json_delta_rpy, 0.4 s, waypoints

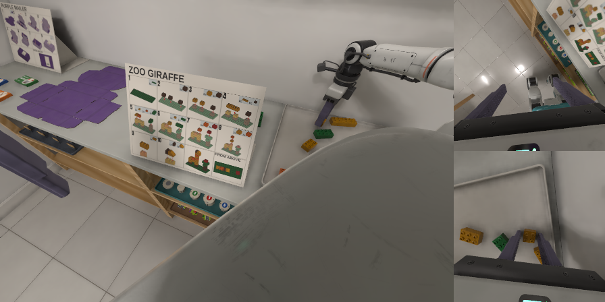R 324 -684 25, 0 0 -100, 18 -98 0, 45. L 346 138 295, 0 0 -100, 0 -100 0, 128. Base. Head -37 52. Camera 130 -46 499, 49 -37 -78, -60 -80 0

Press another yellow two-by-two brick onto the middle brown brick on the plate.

{"right": {"position": {"x": 0.7, "y": 0.9, "z": 3.5}, "rotation": {"roll": -0.1, "pitch": 0.0, "yaw": -0.5}, "grip": 0.16}, "base": {"forward": -0.4, "left": 0.0, "turn_left": 0.0}, "head": {"pan": 0.1, "tilt": 0.0}}
